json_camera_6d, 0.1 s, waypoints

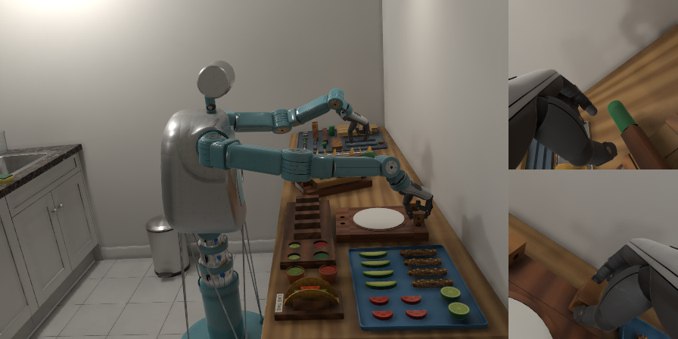R 535 149 1485, 14 88 46, 98 -5 -20, 16, tips 15 25 124, 15 68 125, 6 44 63. L 454 -131 1986, 5 88 47, -97 16 -20, 29, tips 15 -17 124, 15 -77 125, 6 -43 74. Base. Camera 734, -11 -94 -31
{"right": {"position": [0.535, 0.149, 1.485], "rotation": [0.152, -0.480, 0.864, 0.979, -0.046, -0.198], "gripper": 0.016, "thumb": [0.015, 0.025, 0.124], "index": [0.015, 0.068, 0.125], "middle": [0.006, 0.044, 0.063]}, "left": {"position": [0.454, -0.131, 1.986], "rotation": [0.251, 0.447, -0.859, -0.967, 0.163, -0.198], "gripper": 0.029, "thumb": [0.015, -0.017, 0.124], "index": [0.015, -0.077, 0.125], "middle": [0.006, -0.043, 0.074]}, "base": [0.000, 0.000, 0.000]}

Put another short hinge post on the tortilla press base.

{"right": {"position": [0.536, 0.160, 1.488], "rotation": [0.143, -0.490, 0.860, 0.981, -0.046, -0.189], "gripper": 0.001, "thumb": [0.017, 0.043, 0.119], "index": [0.018, 0.050, 0.120], "middle": [0.006, 0.045, 0.063]}, "left": {"position": [0.455, -0.132, 1.985], "rotation": [0.249, 0.440, -0.863, -0.967, 0.168, -0.194], "gripper": 0.029, "thumb": [0.015, -0.017, 0.124], "index": [0.015, -0.076, 0.125], "middle": [0.006, -0.043, 0.074]}, "base": [0.000, 0.000, 0.001]}
